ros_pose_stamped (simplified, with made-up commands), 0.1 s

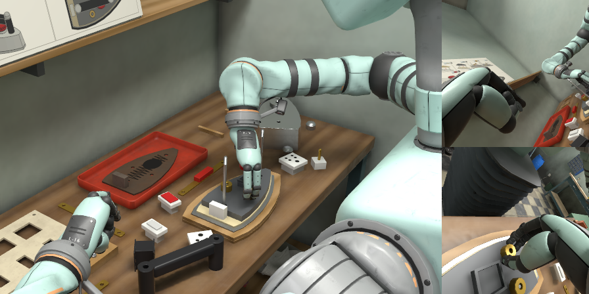R 433 -192 48, 1 -1 -100, -61 79 -1, 14, tips 11 25 104, 20 52 104, 5 52 104. L 451 131 166, 33 -78 -53, -20 49 -85, 0, tips 18 -37 67, 15 -39 104, 5 -37 62. Base. Camera -43 596 650, 49 -72 -49, -82 -58 3
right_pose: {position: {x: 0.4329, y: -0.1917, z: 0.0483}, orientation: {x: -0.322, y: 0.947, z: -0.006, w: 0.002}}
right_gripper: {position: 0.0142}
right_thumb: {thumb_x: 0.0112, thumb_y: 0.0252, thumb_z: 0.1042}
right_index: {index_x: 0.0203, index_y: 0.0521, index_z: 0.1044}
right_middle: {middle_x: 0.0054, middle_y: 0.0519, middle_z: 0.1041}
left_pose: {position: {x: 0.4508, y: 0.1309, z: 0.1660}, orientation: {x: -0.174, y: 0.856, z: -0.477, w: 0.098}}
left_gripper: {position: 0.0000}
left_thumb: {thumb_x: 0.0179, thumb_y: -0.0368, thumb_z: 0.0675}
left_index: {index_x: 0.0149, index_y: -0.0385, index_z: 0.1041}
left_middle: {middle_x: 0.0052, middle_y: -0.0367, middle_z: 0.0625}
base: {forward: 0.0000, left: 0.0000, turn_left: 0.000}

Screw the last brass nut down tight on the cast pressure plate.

right_pose: {position: {x: 0.4318, y: -0.1918, z: 0.0518}, orientation: {x: -0.110, y: 0.994, z: -0.002, w: 0.002}}
right_gripper: {position: 0.0000}
right_thumb: {thumb_x: 0.0155, thumb_y: 0.0391, thumb_z: 0.1003}
right_index: {index_x: 0.0190, index_y: 0.0473, index_z: 0.1030}
right_middle: {middle_x: 0.0052, middle_y: 0.0479, middle_z: 0.1026}
left_pose: {position: {x: 0.4505, y: 0.1309, z: 0.1662}, orientation: {x: -0.174, y: 0.856, z: -0.477, w: 0.098}}
left_thumb: {thumb_x: 0.0178, thumb_y: -0.0370, thumb_z: 0.0674}
left_index: {index_x: 0.0149, index_y: -0.0393, index_z: 0.1046}
left_middle: {middle_x: 0.0054, middle_y: -0.0362, middle_z: 0.0623}
